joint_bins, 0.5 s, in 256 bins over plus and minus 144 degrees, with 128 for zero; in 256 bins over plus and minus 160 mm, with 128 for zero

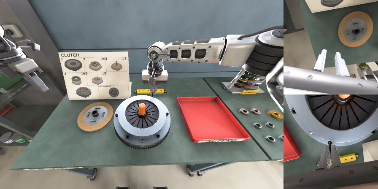R joints 99 18 -106 82 -80 78 -117, 488 -59 141, 0 0 -100, 3 100 0, 5. L joints 78 72 -62 95 -92 108 1, 419 419 233, 0 0 -100, -34 -94 0, 24. Torso joints 465. Base. Head 0 45. Camera 122 0 490, 71 0 -71, 0 -100 0

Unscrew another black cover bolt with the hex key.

129 129 128 129 129 128 140 1 128 128 128 128 128 128 128 55 128 128 128 128 128 128
